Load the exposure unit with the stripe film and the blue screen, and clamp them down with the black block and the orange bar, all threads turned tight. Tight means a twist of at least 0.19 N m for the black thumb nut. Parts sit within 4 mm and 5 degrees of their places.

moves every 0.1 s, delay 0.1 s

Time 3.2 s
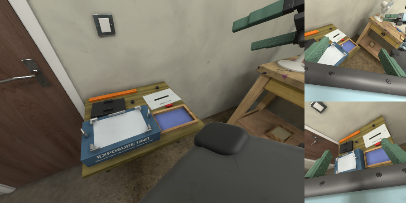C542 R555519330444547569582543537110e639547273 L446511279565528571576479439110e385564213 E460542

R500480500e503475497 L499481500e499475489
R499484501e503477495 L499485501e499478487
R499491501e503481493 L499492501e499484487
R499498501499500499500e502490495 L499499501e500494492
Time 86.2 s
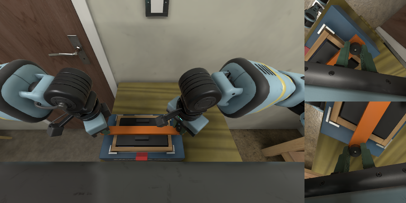C555 R523602291499600500438499579023e601556294 L457603289501600498449502586023e380551281 E500554

hold
R500500500500501500518 L499499501501501500519
hold
hold
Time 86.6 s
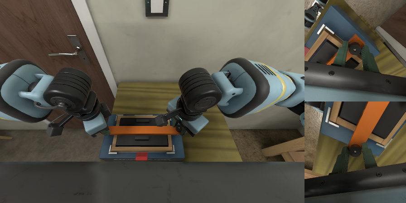C555 R523602291499600500439499579042e601556294 L457603289501600499450501586042e380551281 E500554

hold
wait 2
R500495500500500500540 L500496500500500500540
R500489500500500500540 L500490500500500500540
R500480500500500500540 L500480500500500500540
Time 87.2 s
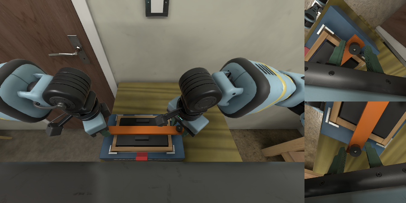C555 R524600291499600500439499579048e601555294 L457602289501600499450501587053e380550281 E500554

R502472500500499500540 L498472499500499500540
R510466500500497500540e509476498 L490466499500497500535e492479494
R521465501500494500500e521466490 L479465499499494500500e483478484
R534475500500490500500e533474480 L466474499499490500500
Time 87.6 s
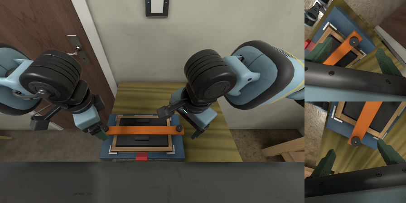C555 R528586291499600500435499576110e605544292 L453587289501600499446501584110e376542278 E500554

R543486499500488500500e541490471 L457486500500488500500
R541494499499489500500e539500470 L458494499500488500500
R533496500499491500500 L466496500500490500500
R522499500500493499500 L477498500500494500500
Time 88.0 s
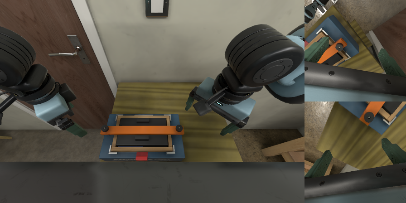C555 R543582291499600500425499566110e621542281 L437583289502600499434501575110e364541262 E500554

R514499501500496499500 L486498500500496500500
R506499501500498500500 L494499500
R502500500
L500501500
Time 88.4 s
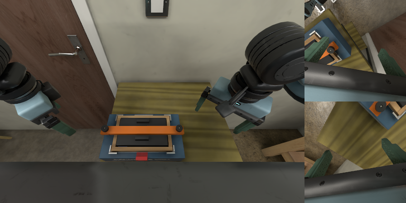C555 R549581291499600500421499561110e624542277 L432582289502600499430502572110e362541258 E500554

R500500500
L500500500
hold
hold
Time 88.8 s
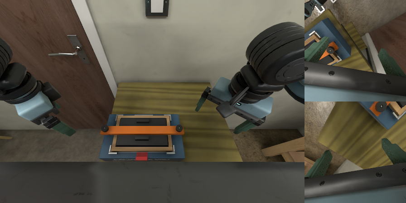C555 R549581291499600500421499561110e624542277 L432583289502600499430502572110e362541258 E500554

hold
hold
hold
hold
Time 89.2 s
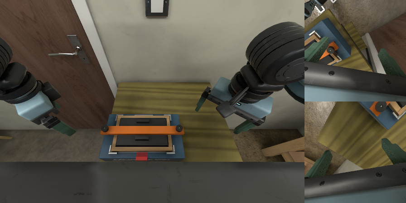C555 R549581291499600500421499561110e624542277 L432583289502600499430501572110e362541258 E500554

hold
hold
hold
hold
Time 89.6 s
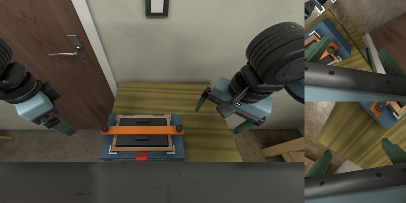C555 R549581291499600500421499561110e624542277 L432583289502600499430501572110e362541258 E500554

done
